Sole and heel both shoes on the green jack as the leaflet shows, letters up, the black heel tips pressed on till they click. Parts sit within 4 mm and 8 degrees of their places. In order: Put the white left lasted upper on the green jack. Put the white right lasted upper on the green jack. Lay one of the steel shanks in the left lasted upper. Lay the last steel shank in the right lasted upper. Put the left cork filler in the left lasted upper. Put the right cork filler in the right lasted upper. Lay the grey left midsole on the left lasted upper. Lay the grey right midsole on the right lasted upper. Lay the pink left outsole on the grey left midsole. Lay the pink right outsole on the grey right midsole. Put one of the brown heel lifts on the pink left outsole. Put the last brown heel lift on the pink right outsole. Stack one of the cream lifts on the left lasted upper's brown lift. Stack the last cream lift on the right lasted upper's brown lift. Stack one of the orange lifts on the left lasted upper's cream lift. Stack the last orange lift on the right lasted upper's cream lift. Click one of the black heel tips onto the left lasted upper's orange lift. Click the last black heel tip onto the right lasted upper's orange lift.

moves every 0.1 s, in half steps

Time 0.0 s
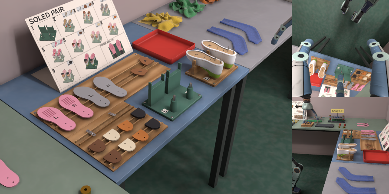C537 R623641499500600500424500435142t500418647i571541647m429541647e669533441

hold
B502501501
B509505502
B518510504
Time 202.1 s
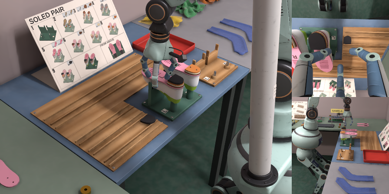C537 R512672499498600503406499465053t500465646i530517646m470517647e570548471

R443542477
R463548485501500504500
R476556491501500504500
R488572496
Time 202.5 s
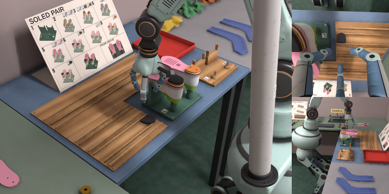C537 R503682495496600504407498464053t500465646i530517646m470517647e558553475

R495588498
R497582499
R500564500
R502536499
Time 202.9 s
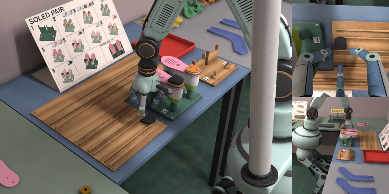C537 R502700495495600504407497464053t500465646i530517646m470517647e546561479

hold
hold
hold
R499516503
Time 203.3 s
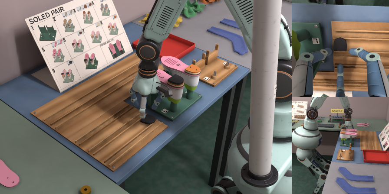C537 R502701495495600504407497464053t500465646i530517646m470517647e545561480

R499532503
R499534503500498500500
R498526501
R500514500
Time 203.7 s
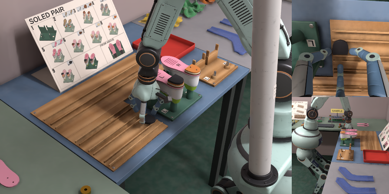C537 R502707495495600504407497463053t500465646i530517646m470517647e540565482

R500504500
hold
Rt500506500i495497500m505497500
Rt500512500i490494500m510494500
Rt500512500i490494500m510494500
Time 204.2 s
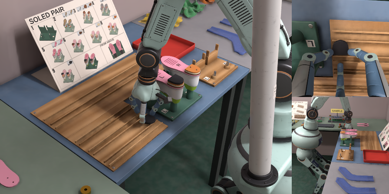C537 R502707495495600504407497463040t500473647i525515647m476514647e539566482

Rt500502499i497498499m504498499
Rt500505498i492495497m506496497
Rt500506497i491494496m506496497
hold
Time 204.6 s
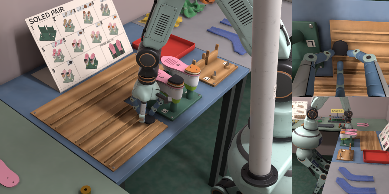C537 R502707495495600504407497463033t500474646i523515647m482510645e539566482

hold
hold
R500496500
R500492500
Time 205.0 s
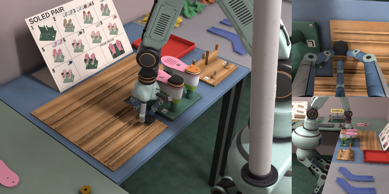C537 R502707495495600504407497463031t500474646i522515646m485508644e540565482

R504490494
R509492490t500505498i494494497m499501500
R513494483t500503499i498495498m496503501
R514496480i499495499
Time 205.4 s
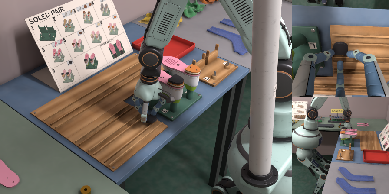C537 R504705493495600505407497463032t500474646i521516646m483510644e541564481

R516500478t500503499
R514502478
R511502483
R505500490
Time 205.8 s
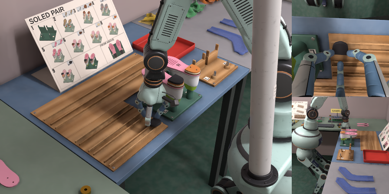C537 R507706489495600505407497463034t500474646i522515646m481511645e542563479

R502500495
hold
hold
hold
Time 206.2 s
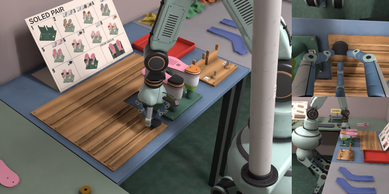C537 R507706488495600504407497463034t500474646i522515646m481511645e542562479

R502502499
R503504497
R501504497t500501500i499497499m498501501
Rt500499500i501498500m495502502
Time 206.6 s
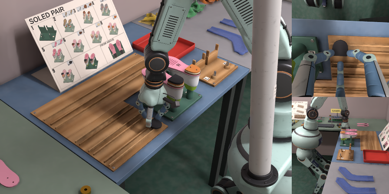C537 R507706488495600504407497463035t500473646i522515646m480511645e542563479

Rt500497500i503499500m494503502
Ri503500500m495503501
hold
hold
hold
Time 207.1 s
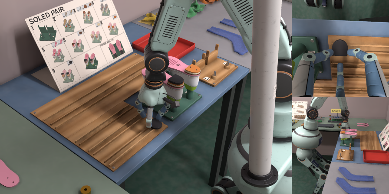C537 R507706488495600504407497463042t500471646i525515646m475514646e542563479

Rt500499501
R500498500
R500494500
R504484499497504499500
R507478496494506496500
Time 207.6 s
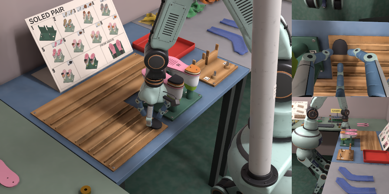C537 R508704488496600503406497465043t500470647i525515646m475515646e543562478

R513480489494508494500t500501499
R518486483494508494500
R513494487496504495500
hold
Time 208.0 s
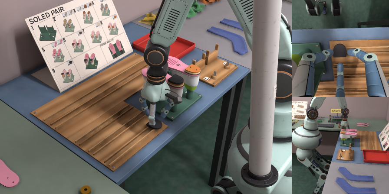C537 R511701485500600500405500469042t500471646i525515646m475515646e546560477

hold
hold
R502514499500498500500
R502526499500494500500
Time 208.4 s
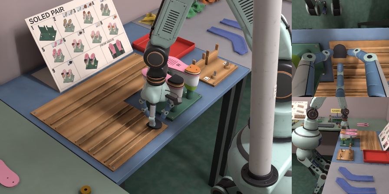C537 R511703485500600500405500468042t500471646i525515646m475515646e545560477

R502528499
R500520500
R502512499
hold
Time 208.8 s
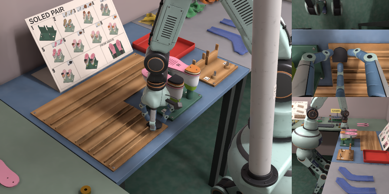C537 R511707485500600500406500466042t500471646i525515646m475515646e542563479

hold
Rt500499500i495497500m505497500
Ri490494500m510494500
Ri490494500m510494500
Rt500501500i499499499m501499499
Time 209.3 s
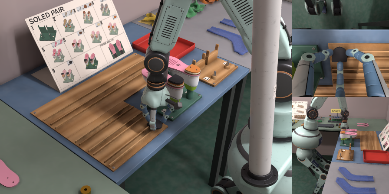C537 R511707485500600500406500466037t500470646i522512648m478512648e542563479

Rt500505499i495498497m505498497
Rt500506499i494498496m506498496
Rt500506499i493497497m508496497
hold
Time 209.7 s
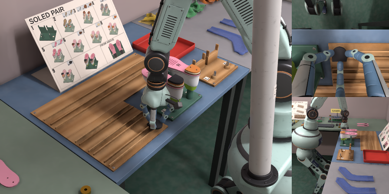C537 R511707485500600500406500466031t500475646i520511646m481511646e542563479

Rt500505499i494497498m506497498
hold
Rt500503499
R500498500
R500472500
R500440500
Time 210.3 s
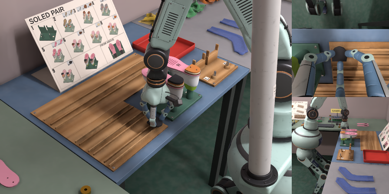C537 R511704485500600500406500466029t500476645i519511646m481511646e544561478

R500414500
R503402501
R510402511
R521410524
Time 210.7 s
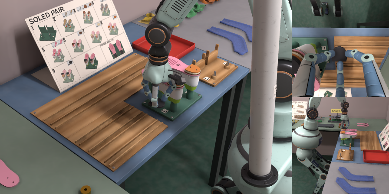C537 R512682487499600500406499466029t500476645i519511646m481511646e561551472

R529418536
R536428543
R535452541500500500500
R532478538
